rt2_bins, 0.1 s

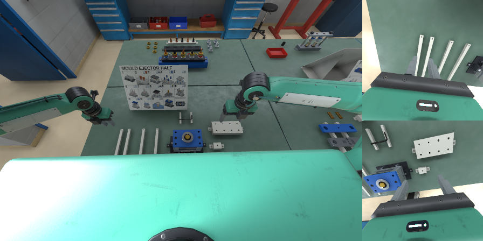R 391 -243 252, -1 1 -100, 0 -100 -1, 80. L 425 373 174, -1 -1 -100, -1 -100 1, 30. Base. Head -2 61. Camera 120 -1 746, 48 -1 -88, -3 -100 0

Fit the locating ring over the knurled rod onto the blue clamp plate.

0 127 129 128 128 128 128 69 128 128 128 128 128 128 186 128 128 128 128 128
